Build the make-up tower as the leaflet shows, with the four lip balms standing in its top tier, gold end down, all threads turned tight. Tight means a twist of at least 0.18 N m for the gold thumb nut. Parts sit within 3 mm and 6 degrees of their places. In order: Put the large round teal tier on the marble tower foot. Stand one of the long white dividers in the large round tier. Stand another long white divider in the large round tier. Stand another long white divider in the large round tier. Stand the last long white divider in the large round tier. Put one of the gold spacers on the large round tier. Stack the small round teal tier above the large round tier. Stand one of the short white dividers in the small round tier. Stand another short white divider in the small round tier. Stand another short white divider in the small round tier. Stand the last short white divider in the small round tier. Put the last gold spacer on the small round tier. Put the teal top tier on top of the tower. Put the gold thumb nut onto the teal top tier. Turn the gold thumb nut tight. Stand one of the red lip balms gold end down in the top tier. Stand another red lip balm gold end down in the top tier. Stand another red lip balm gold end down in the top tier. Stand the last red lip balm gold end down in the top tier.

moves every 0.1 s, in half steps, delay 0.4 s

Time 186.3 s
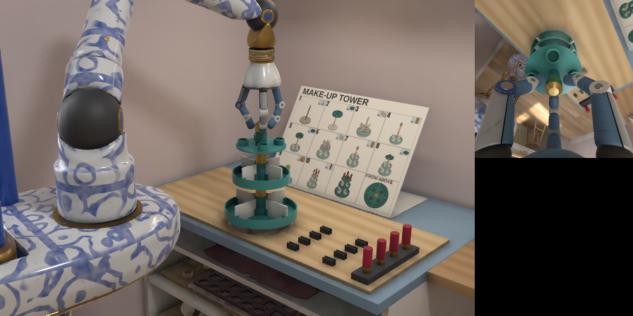C518 R515587599501600500593499464036t500474646i522513646m478513646e444501567

R500498500500392500500
R500500500500392500500
R500500500500390500500
R500500500500390500500e516492484
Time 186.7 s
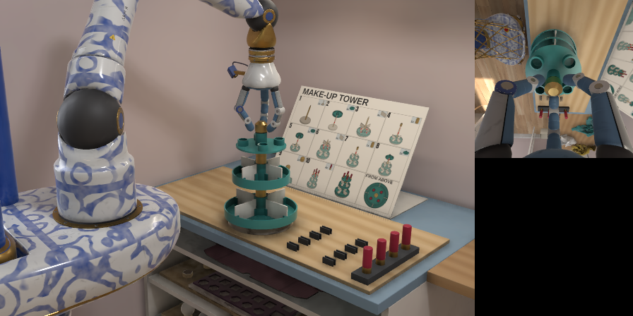C518 R515587599501600500591499540036t500474646i522513646m478513646e448497562

R500498500500392500500
R498500500500390500500
R500500500500390500500
R500500500500390500500
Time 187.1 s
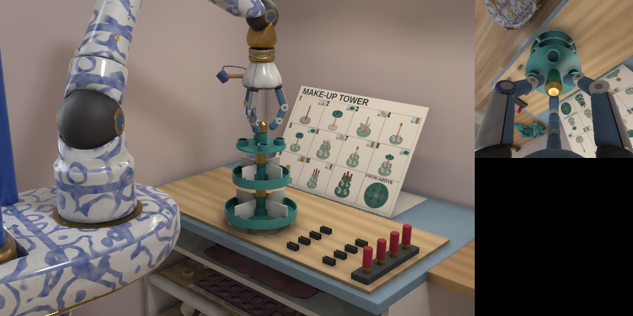C518 R515587599501600500536500593036t500474646i522513646m478513646e452494557

R498500500500392500500
R500498500500392500500e512496486
R500498498500392500500
R500500500500390500500
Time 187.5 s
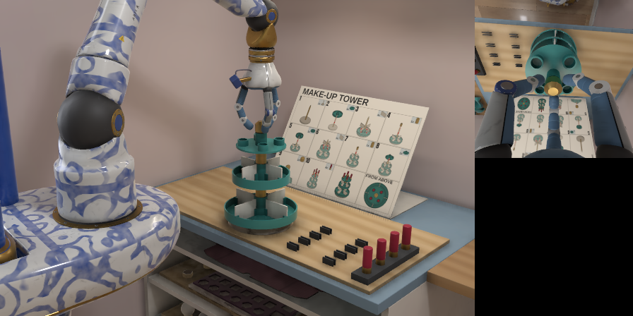C518 R515587599501600500459500591036t500474646i522513646m478513646e456492553

R500500498500390500500
R500500498500390500500
R500500500500404500500e508496490
R500498500500426500500
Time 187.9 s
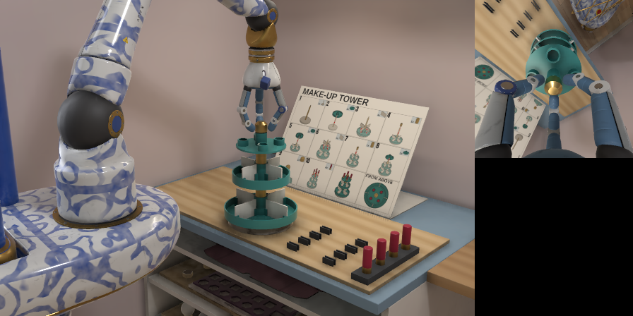C518 R515587599501600500407501536036t500474646i522513646m478513646e459491550

R498500500500442500500
R498502498500446500500e532498470
R500500498500456500500e550500454
R504496498502476500500
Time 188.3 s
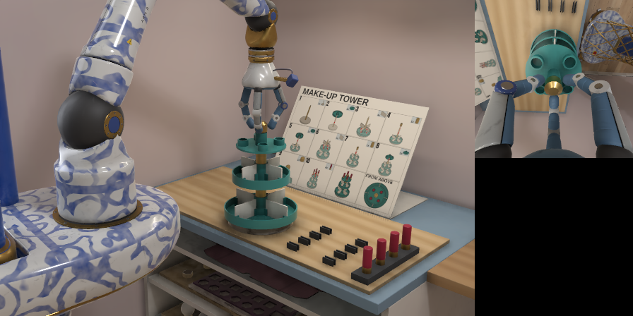C518 R515587599501600500407501462036t500474646i522513646m478513646e462491547

hold
hold
Rt500504500i497499500m503498500
R500500500
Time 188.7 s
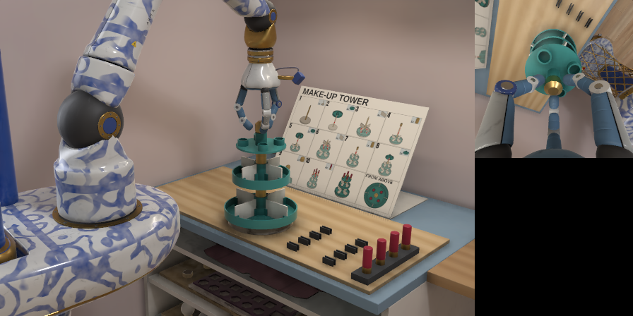C518 R515587599501600499429501430036t500474646i522513646m478513646e468490542

Rt500504500i497498500
Rt500503500i497498500m503498500
Rt500501500i499499500m501499500
Rt500508497i490495496m510494496
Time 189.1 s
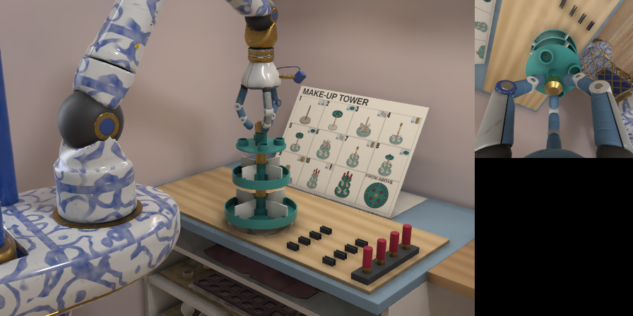C518 R515587599501600500431501428035t500475646i522512646m478513646e469490541

Rt500516492i481489489m519489489
Rt500519490i478487486m522487486
R500500500500516500500t500517491i481488488m519489488
R500498500500556500500t500516492i482489489m518489489
R500498500500592500500
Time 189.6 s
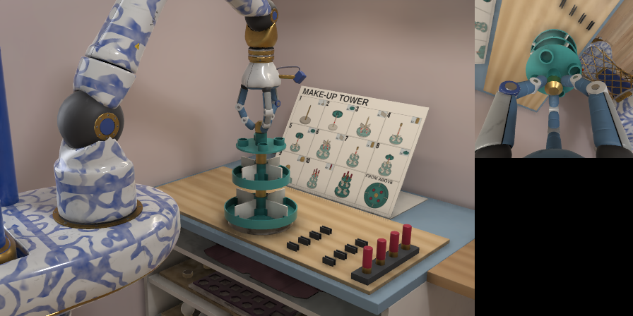C518 R515587599501600500431501428026t500479646i518511646m482510646e469490541

R500500500500608500500i481488488m518488489
R500500500500610500500
R500500500500610500500
R500500500500610500500
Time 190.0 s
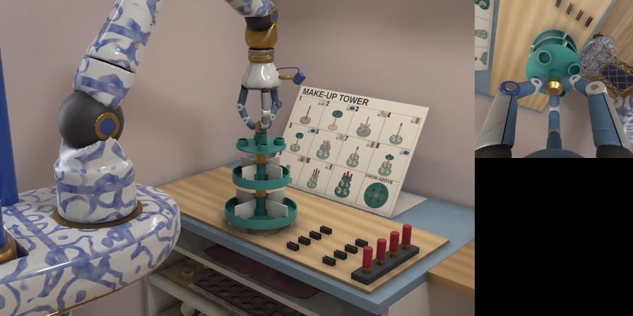C518 R515587599501600500420501440023t500481645i517510645m484510645e469490541

R500500500500608500500
R498500500500608500500
R498500500500610502500
R500500500500610502500
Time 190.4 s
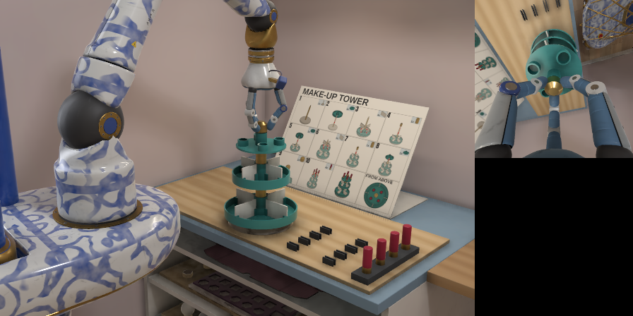C518 R515587599501600500401501514022t500481645i517510645m484510645e466490544

R500500500500610500500
R498500500500608500500
R498500500500608500500t500517492m518487489e480504518
R498500500500610500500
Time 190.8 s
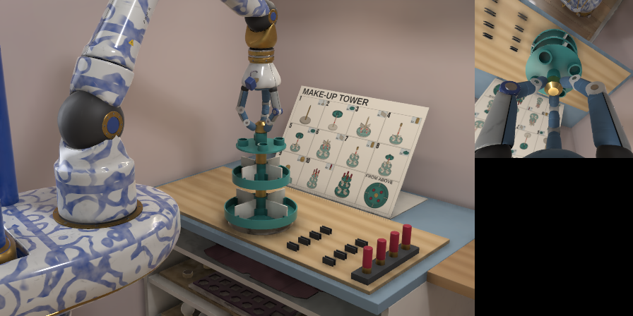C518 R515588600501600500440501580022t500480645i516510645m484510645e463491546

R498500500500610500500
R500500500500610502500
R498500500500610500500t500516492i482487489
R498500500500610500500
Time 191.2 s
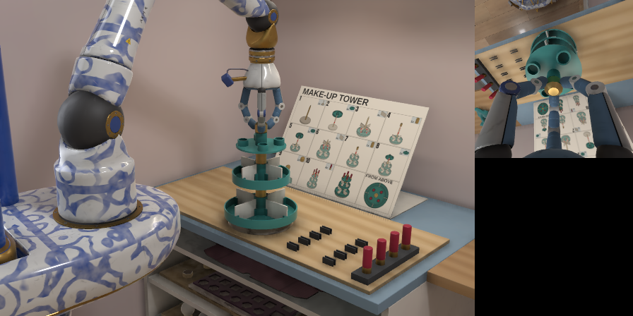C518 R515588599501600500514500599022t500480645i516510645m484510645e460491549

R498500500500608500500
R498500500500608500500e480508522
R498500500500608500500
R498500500500610500500
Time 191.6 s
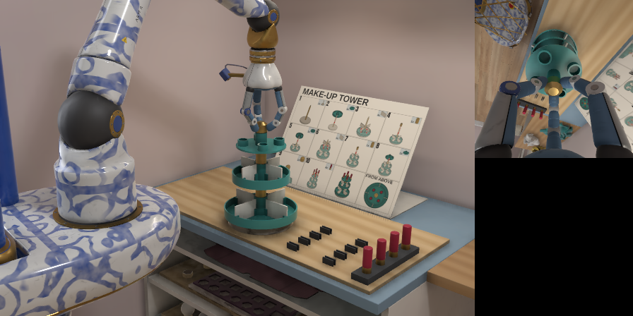C518 R515588599500600500580500560022t500481645i516510645m484510645e457492553

R498500500500610500500
R498500500500610500500
R498500500500608500500i483487489m517487489
R498500500500608500500e474516526
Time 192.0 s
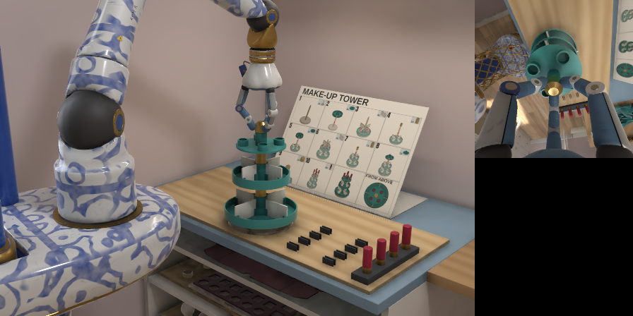C518 R515588599500600500599500486023t500481645i516510645m484510645e453494556

R498500500500610500500
R498500502498610498500
R498500502498610500500
R500500502500594500500
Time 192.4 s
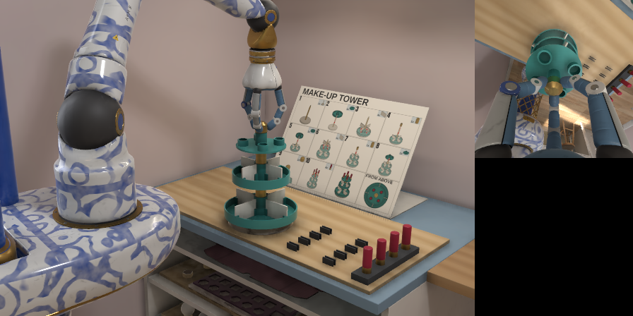C518 R515588599500600500560500420023t500481645i517510645m484510645e449496560

R500500500500552500500
R500500500500518500500
hold
hold
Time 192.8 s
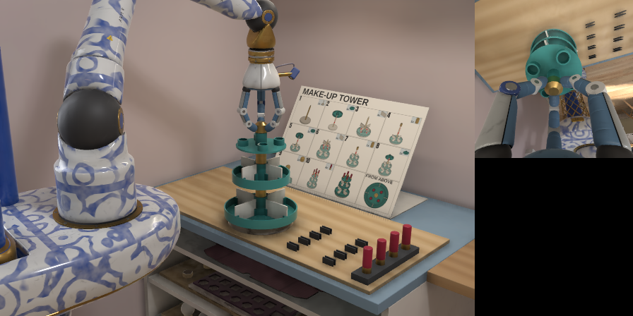C518 R515588599501600500486500401023t500480645i517509645m484510645e444500566

Rm516486489
hold
hold
Rt500510495i489492494m510491494
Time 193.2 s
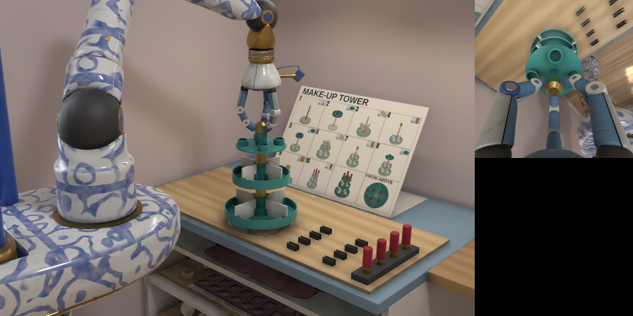C518 R515588599501600500463500407023t500480645i517509645m484510645e443501567

Rt500502499i498499499m502499499
Rt500499500i501500500m499500500
Rt500499500i501501500m499501500
Rt500498500i501501500m498501500
R500500500t500498500i501501500
Ri501500500
hold
R500500500500484500500
R500498500500444500500
R500498500500408500500
R502498498500392500500
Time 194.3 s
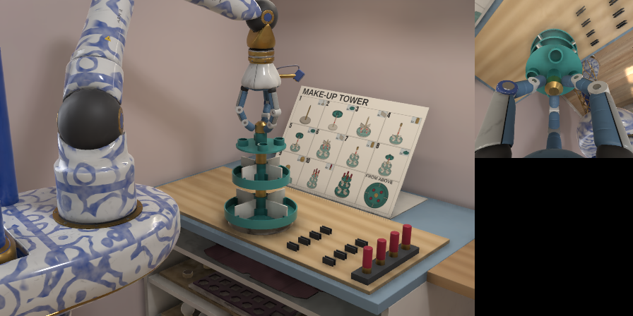C518 R515588599501600500463500407029t500477646i520511645m481512645e443501567

R502498500500392500500
R500498500500390500500t500499500i501500500m498501500e516486480
R500500500502392500500i501501500
R500500500500390500500
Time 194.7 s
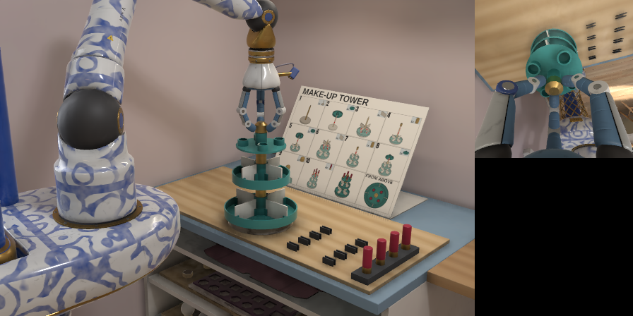C518 R515588599501600500508500400030t500477646i520511646m481512645e445499564

R500498500500392500500t500499501m498500501
R500500500500390500500t500499501i501501501m498500501
R500500500500390500500t500498501
R500500500500392500500t500499500i501501501m499501501
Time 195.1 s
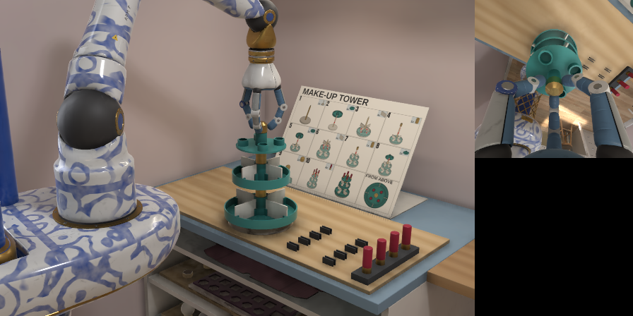C518 R515588599501600500576500435032t500476646i521512646m480512645e449495560

R500498502500390502500
R500500500500390502500i501500500e516496488
R500500500500392500500
R500500500500390500500
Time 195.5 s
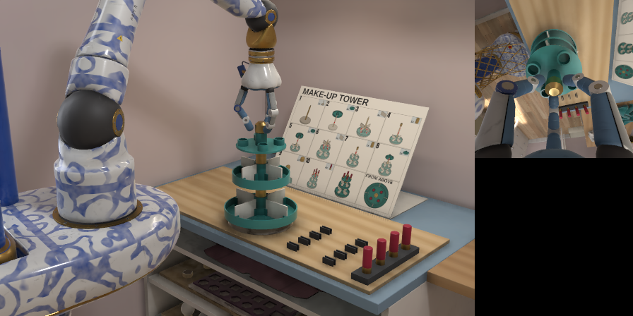C518 R515588599501600500600499508035t500474647i522513646m478512646e454493555

R500498500500390500500
R500498500500392500500
R500500500500392500500
R500500500500390500500
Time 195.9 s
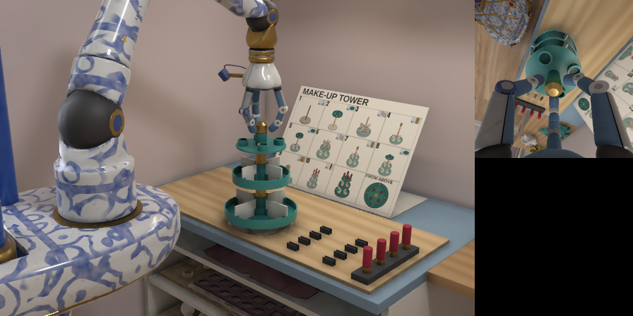C518 R515588600501600500565500576036t500474646i523513647m477513647e457492552

R500500500500390500500
R498500500500390500500e510498488
R498500500500392500500
R500498500500392500500
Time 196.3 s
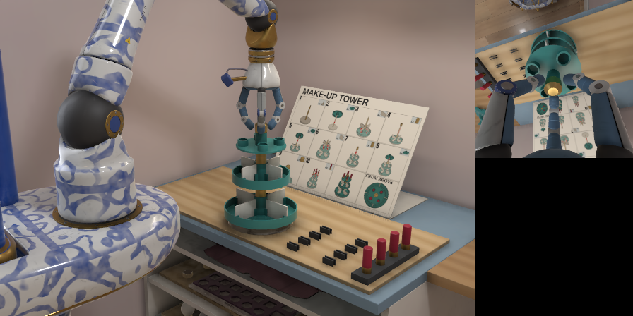C518 R515588600501600500492500600036t500474646i523513646m477513647e461491549

R500498498500390500500
R500500498500390500500
R500500498500392500500
R500500500500392500500
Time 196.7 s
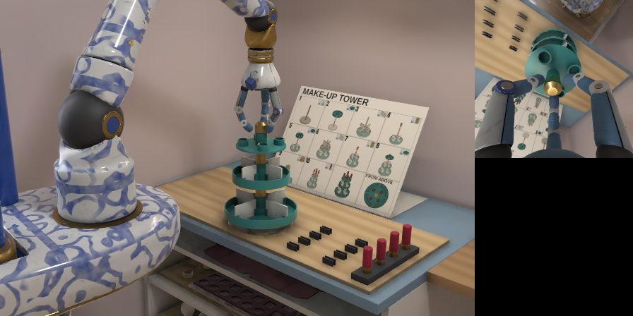C518 R515588600501600500424501565036t500474646i523513646m477513647e464491546

R500500500500390500500e510500490
R500500500500390500500
R500500498500408500500
R500500498500448500500
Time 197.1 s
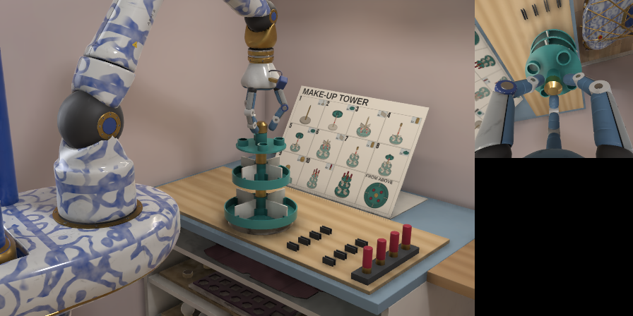C518 R515587599501600500400501492036t500474646i523513646m477513647e467490543

hold
R500498500500498500500
Rt500504500i496498500m504497500
Rt500505500m505497500
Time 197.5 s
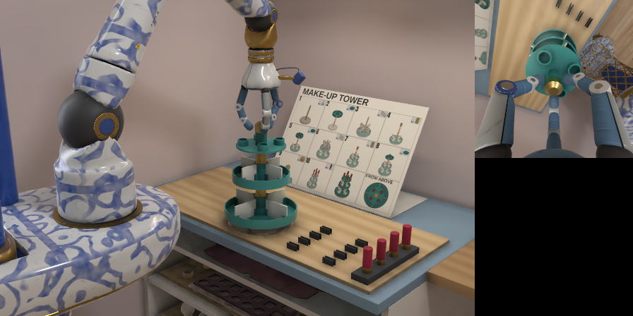C518 R515588599501600500429501430036t500474646i523513646m477513647e470491541

R500500500i496498500
Rt500501499i498499499m502499499
Rt500507497i492495496m508495496
Rt500512494i485492492m515491491
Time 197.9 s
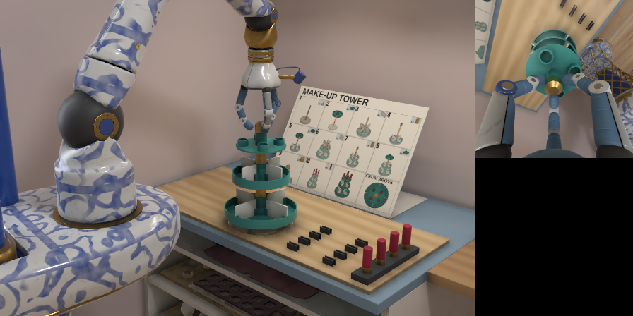C518 R515587599501600500431501428033t500476646i522512647m479512647e470491540

R500500500500516500500t500514494i483490491m517490490
R500500500500556500500t500516493i481489489m519489489
R498498500500592500500t500516492i480489488m519489488
R498500500500608500500t500517491i479489487m521488487
R498500500500610500500t500518491i478489487m521487487
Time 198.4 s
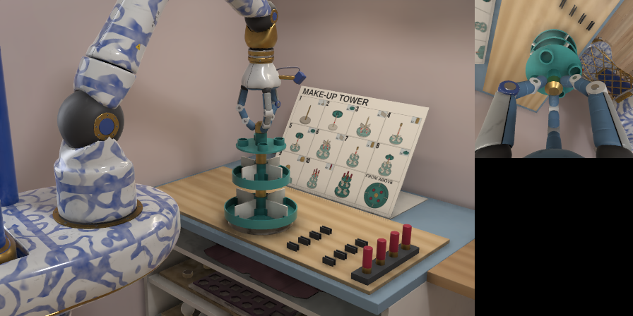C518 R515588599501600500430501428024t500479646i518510645m484509645e470491540

R498498500500610500500
R500498500500610500500t500518491i477490487m521486486
R500500500500610500500e482502518
R498500500500610500500
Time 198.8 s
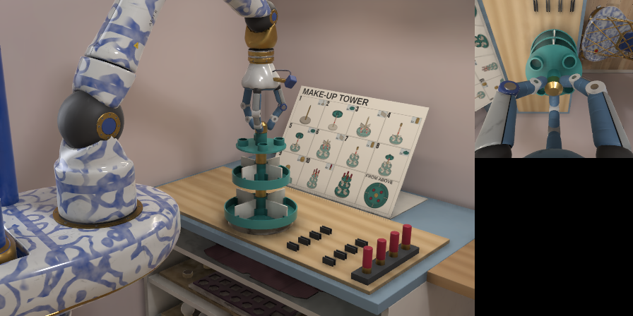C518 R515588599501600500401501484023t500480645i517508645m485510645e468491542

R498498500500608500500
R500498500500610500500
R500500500500608500500
R500500500500610500500
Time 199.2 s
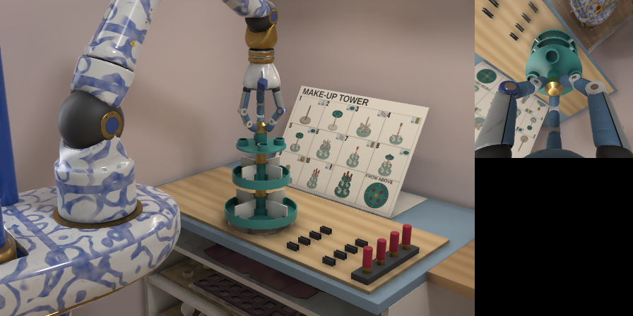C518 R515588599501600500419501559023t500480645i517508645m484510645e465491545

R500498500500610500500
R500498500500608500500e482504518
R498500500500608500500
R498500500500610500500
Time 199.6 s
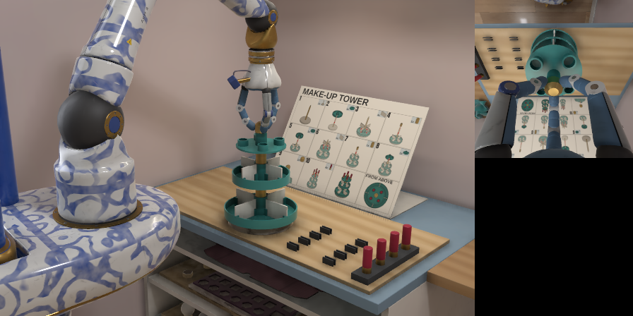C518 R515588599501600500484501599023t500480645i517508645m484510645e462491548

R500498500502610500500i478491487m521485486
R500498500500610500500
R500500500500610500500
R500500500500610500500e478508520
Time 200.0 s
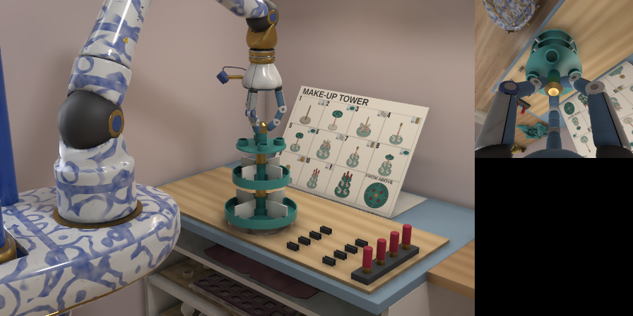C518 R515588599501600499559500581023t500480645i517509645m484510645e458492551

R498498500500610500500
R498500500500610500500
R500500500500608500500
R500500500500608500500
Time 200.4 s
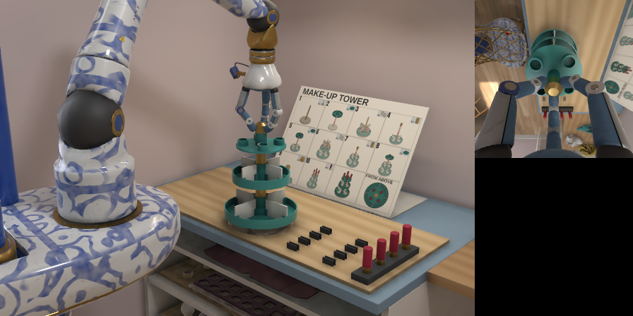C518 R515588599500600500599500515023t500480645i517509645m484509645e455493554

R498500500500610500500
R498500500500610498500e474514526
R498500500500610500500
R498500500500608500500
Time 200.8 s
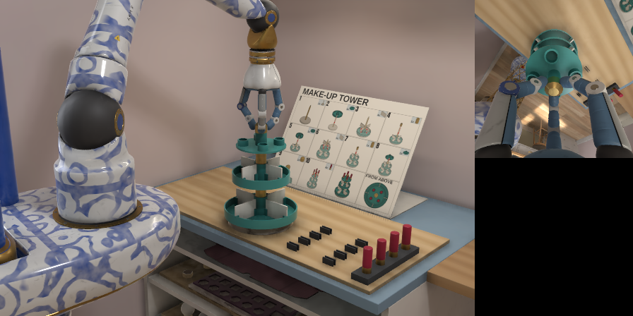C518 R515588599500600500581500441023t500480645i516509645m484509645e451495558

R500500500500610500500
R498498500500594500500
R498498500500554500500
hold
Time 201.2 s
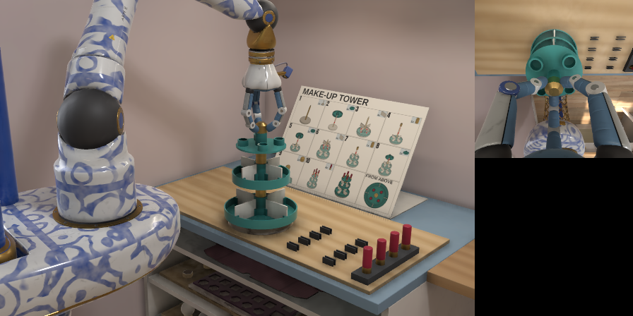C518 R515588599501600501515501401023t500480645i517510645m484509645e447497563

hold
hold
hold
Rt500511495i486494493m513491492
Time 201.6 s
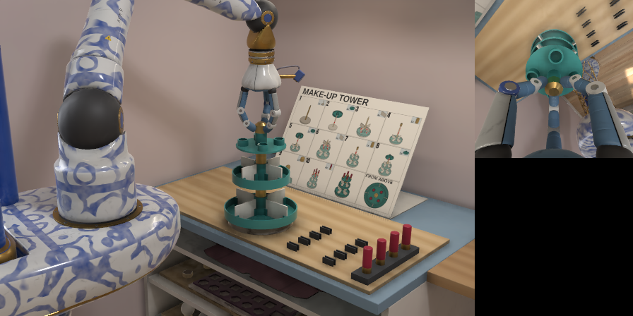C518 R515588599501600501463501407023t500480645i517510645m484509645e443500567

Rt500502499i497499499m502498499
Rt500499500i501500500m499500500
Rt500499500i501501500m499501500
R500500500t500498500i501501500m498501500
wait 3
R500500500500484500500t500501500
R500500500500444500500
R500498498500410500500e514488482
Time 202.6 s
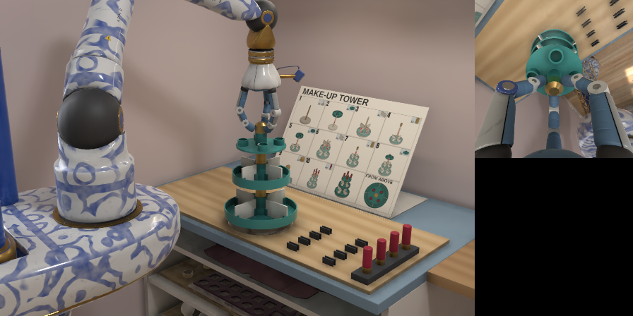C518 R515588599501600500463501407029t500477646i520511646m481511646e443500567

R502498498500394500500
R500498500500392500500
R502498500500392500500t500499500
R500500500500392500500
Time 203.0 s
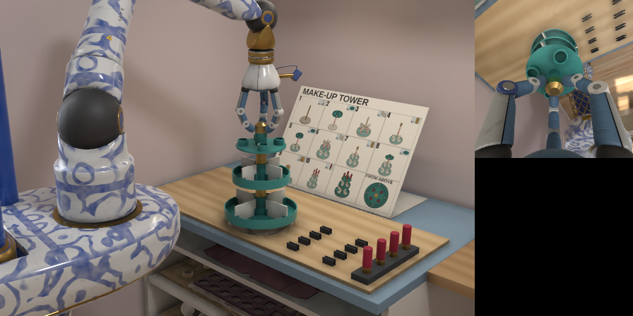C518 R515588599501600500488500401029t500477646i520511646m481511646e444499566

R500500500500392500500i501500500m498501500
R500498500500394500500
R502500500500392500500
R502500500500392500500t500499500
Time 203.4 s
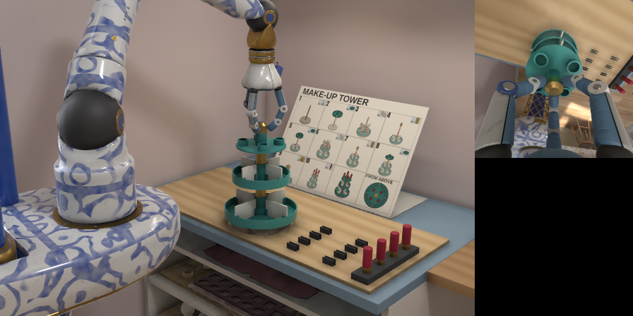C518 R515588599501600500561500421029t500477646i520511646m481511646e448496561

R500500500500392500500t500498501i501501501m499501501e514492486
R500498500500392500500i502501501m499501501
R498498500500392500500t500498501m498501501
R500500500500392502500
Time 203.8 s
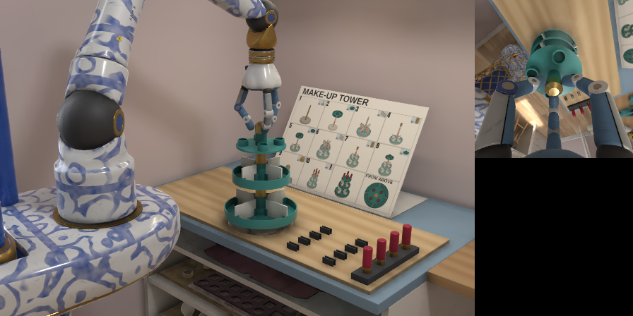C518 R515588599501600500599499486031t500477646i520511646m479512646e453494556

R500500500500392502500i501501500
R500500500500392500500
R500498500500392500500
R500500500500392500500
